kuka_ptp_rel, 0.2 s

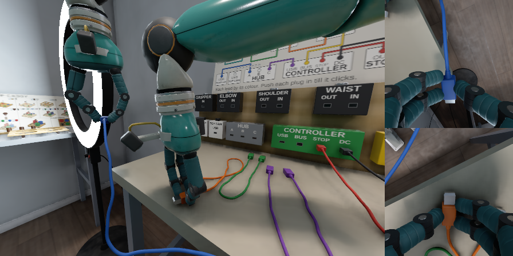R joints 122 16 -87 95 89 -82 55, 373 129 17, 10 -6 -99, 62 78 2, 10, tips 0 -14 144, 12 14 146, -12 12 146. L joints 128 106 -87 137 105 -89 15, 361 316 154, 7 7 -99, -74 67 -1, 10, tips 0 14 145, 12 -14 146, -12 -12 146. Torso joints 388. Base. Head 23 9. Camera 182 36 171, 91 39 -16, 39 -92 0

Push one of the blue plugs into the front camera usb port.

R: GRIP(0.0)
R: SET_thumb({thumb_x 0.0, thumb_y -20.2, thumb_z 9.1})
R: SET_index({index_x 0.0, index_y 16.9, index_z 6.9})
R: SET_middle({middle_x 0.0, middle_y 18.0, middle_z 8.0})
L: GRIP(0.0)
